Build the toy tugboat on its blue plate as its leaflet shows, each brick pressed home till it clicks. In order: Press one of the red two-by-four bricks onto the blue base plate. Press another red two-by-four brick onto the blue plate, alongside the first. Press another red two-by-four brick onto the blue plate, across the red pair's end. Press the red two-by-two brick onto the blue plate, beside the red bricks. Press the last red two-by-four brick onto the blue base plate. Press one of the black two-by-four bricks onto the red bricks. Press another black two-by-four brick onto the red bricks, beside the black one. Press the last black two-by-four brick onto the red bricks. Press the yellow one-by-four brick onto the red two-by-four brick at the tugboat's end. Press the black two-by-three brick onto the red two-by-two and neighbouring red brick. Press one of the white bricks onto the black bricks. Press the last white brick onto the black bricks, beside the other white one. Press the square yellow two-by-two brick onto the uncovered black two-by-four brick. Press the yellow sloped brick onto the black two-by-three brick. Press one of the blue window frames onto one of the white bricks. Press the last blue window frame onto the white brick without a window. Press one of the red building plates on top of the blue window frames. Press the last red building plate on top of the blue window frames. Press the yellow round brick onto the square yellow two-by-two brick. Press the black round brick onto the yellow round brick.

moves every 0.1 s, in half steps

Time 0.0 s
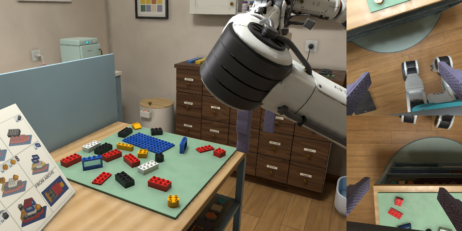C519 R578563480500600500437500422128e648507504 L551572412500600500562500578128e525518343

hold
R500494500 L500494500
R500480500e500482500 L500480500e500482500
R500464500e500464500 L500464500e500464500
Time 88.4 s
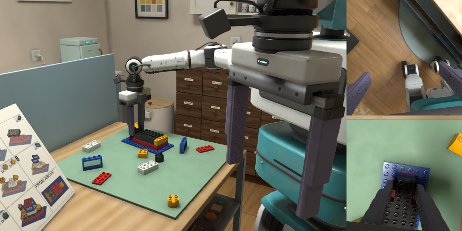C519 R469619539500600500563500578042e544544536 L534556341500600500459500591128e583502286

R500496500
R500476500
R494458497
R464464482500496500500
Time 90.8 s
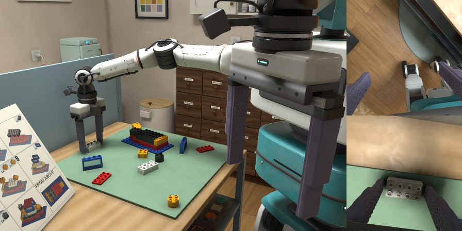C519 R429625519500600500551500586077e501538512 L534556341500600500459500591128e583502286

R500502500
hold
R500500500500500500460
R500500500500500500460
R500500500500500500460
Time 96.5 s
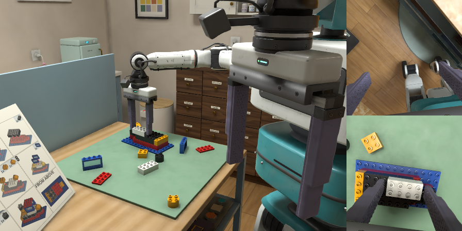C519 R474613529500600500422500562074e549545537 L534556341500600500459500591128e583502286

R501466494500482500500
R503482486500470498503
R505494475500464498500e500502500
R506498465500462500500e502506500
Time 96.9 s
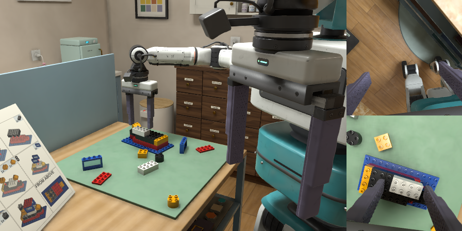C519 R475608526500600500411500546074e549544537 L534556341500600500459500591128e583502286

R510500457500462500500e502504500
R511500449500462500500e500498500
R510504443498462500500e494500499
R512506436498462500500
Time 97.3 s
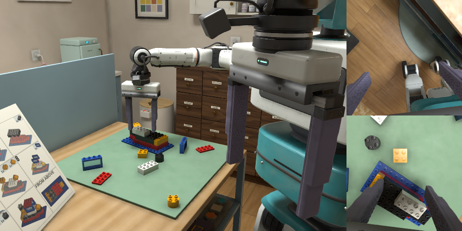C519 R477608516500600500402500518077e549545537 L534556341500600500459500591128e583502286

R513508432500462500500
R515510432500462498500
R513512432500462498500
R513514430498462500500
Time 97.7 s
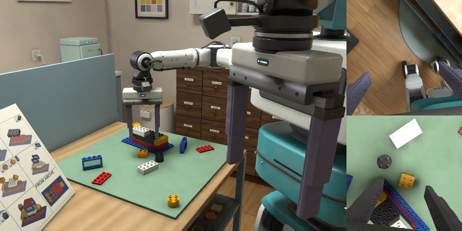C519 R480610501500600501401500489077e546543537 L534556341500600500459500591128e583502286

R513514432498464500500e475498495
R514514436500464500500e473498495
R510514443500462500500e471496493
R509514449498462500500
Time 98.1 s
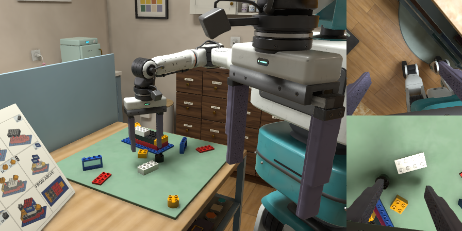C519 R483613487500600501408500462077e540542535 L534556341500600500459500591128e583502286

R507514455498462500500
R508514463500462498500
R505512473500462498500
R502512484498466500500
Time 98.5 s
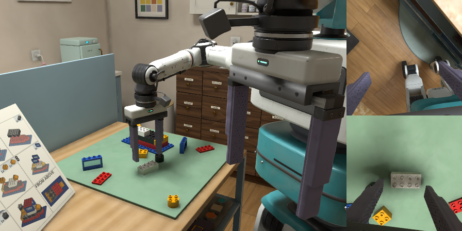C519 R484616479500600500423500437077e534540534 L534556341500600500459500591128e583502285

R503508494498478500500
R502502498
R500500500500500500500
hold
R500502500
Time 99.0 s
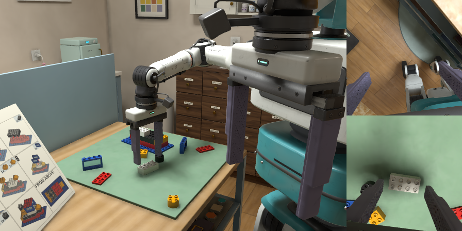C519 R484617478500600500429500430077e534540534 L534556341500600500459500591128e583502285

R498514500
R498528500
R500534500
R500532500
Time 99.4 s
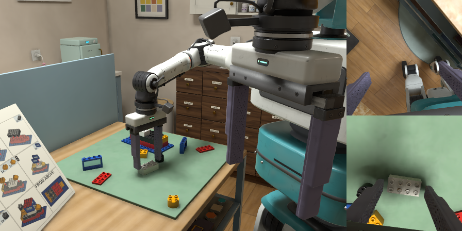C519 R484622478500600500429500430077e532540533 L534556341500600500459500591128e583502285

R500524500
R500514500
hold
hold
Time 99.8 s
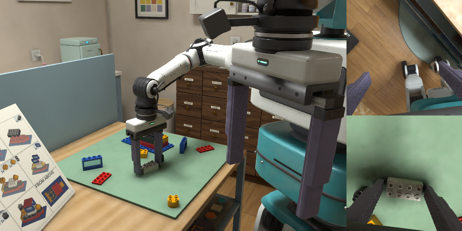C519 R484626478500600500429500430077e532539533 L534556341500600500459500591128e583502285

R500500500500502500460
R500500500500502500460
R500500500500500500460
hold
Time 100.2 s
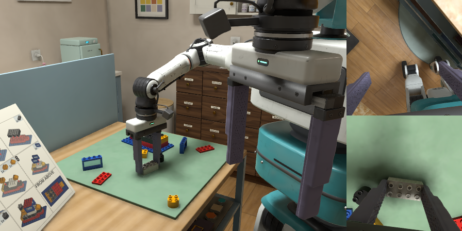C519 R484626478500600500428500430063e532539533 L534556341500600500459500591128e583502285

R500500500500500500460
R500500500500500500490
R500498500500502500490
R500486502500510500490
R499474506500520500500
R498468516500528500500
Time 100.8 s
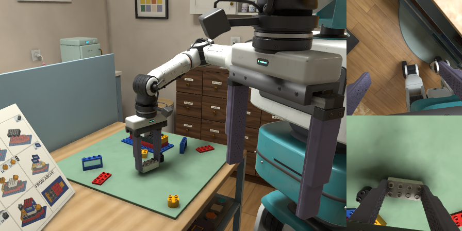C519 R484623478500600500423500436062e533540533 L534556341500600500459500591128e583502285

R499468526500534500500
R498470536500536500500e533516509
R497470547500536500500
R496470555500536500500
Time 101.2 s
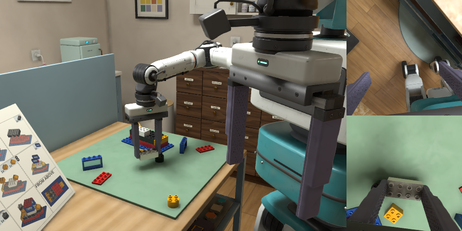C519 R484616486500600499409500458062e540542536 L534556341500600500459500591128e583502285

R494472561502536500500
R495474567502534500500
R495474571500534500500
R495476573500536500500
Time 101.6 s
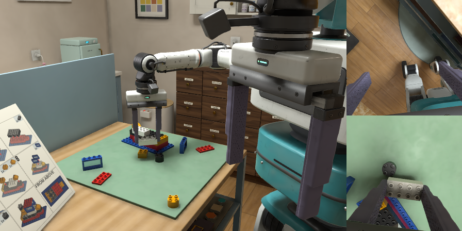C519 R483610500500600499401500484062e549544537 L534556341500600500459500591128e583502285

R493480573502536500500e522510502
R493482573502536500500e518514500
R493484573502536500500
R495486569500534500500
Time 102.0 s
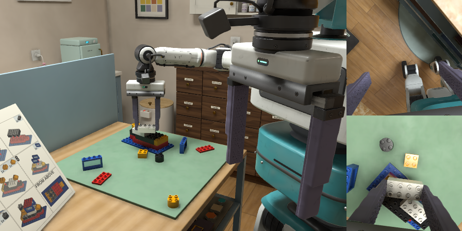C519 R481605516500600500401500511062e553546537 L534556341500600500459500591128e583502285

R495490567500536500500
R494494561502536500500
R496498555502536500500
R497504545502534500500e502504500
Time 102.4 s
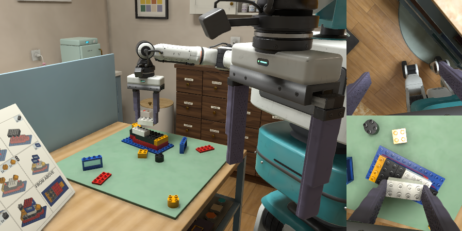C519 R480604530500600499407500538062e554545538 L534556341500600500459500591128e583502285

R498508536502534500500e502506500
R497512526500536500500e502504500
R498514516500534500500e502502500
R499510508502520500500e502500500
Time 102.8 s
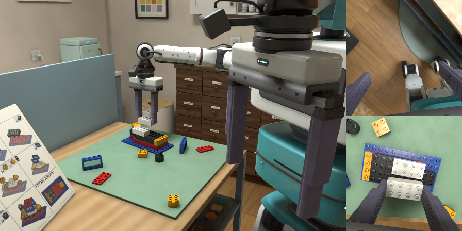C519 R480606536500600499421501561062e554546537 L534556341500600500459500591128e583502286

Re502502500
hold
R500500498
R500502498
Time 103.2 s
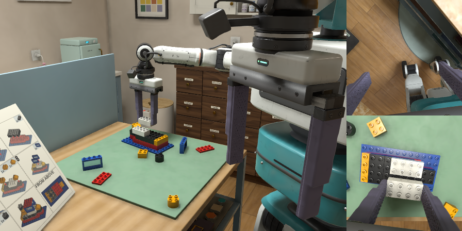C519 R480607536500600500422500563062e554547537 L534556341500600500459500591128e583502286

R500516498
R500530498
R498530498
R498520498
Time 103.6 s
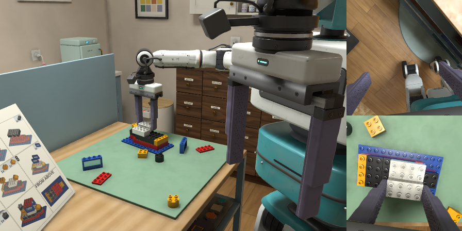C519 R479612536500600500422500563062e554546537 L534556341500600500459500591128e583502286

R498514498498502502500
R500512498
R500514500500500500500
R500518500
